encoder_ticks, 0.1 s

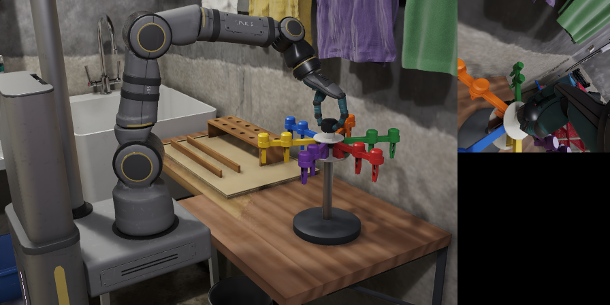R joints 27 1 17 100 -34 62 68, 456 -153 267, -1 2 -100, 39 -92 -2, 28, tips 12 19 104, 18 60 106, 3 58 105. Torso joints 501. Base. Camera -318 -1054 632, 46 82 -34, 86 -50 -3
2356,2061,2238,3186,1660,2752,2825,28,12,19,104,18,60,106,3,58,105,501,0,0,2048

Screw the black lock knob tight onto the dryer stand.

2293,2206,2247,3016,1586,3037,3178,13,15,40,98,17,43,101,4,52,103,501,0,0,2048
